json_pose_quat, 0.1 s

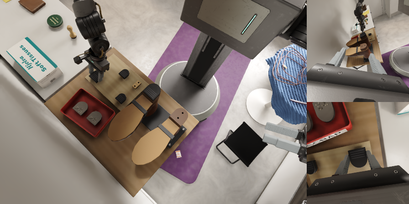R 504 -382 837, 32 -5 -95, -16 -99 0, 50. L 480 263 1194, 11 -91 -41, -75 20 -63, 70. Camera 744 35 1686, -31 -13 -94, -55 84 6
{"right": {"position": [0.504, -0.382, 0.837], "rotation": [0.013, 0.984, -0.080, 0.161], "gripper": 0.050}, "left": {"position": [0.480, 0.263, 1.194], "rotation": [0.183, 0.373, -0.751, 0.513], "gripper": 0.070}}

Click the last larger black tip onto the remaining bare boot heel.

{"right": {"position": [0.504, -0.382, 0.841], "gripper": 0.041}}
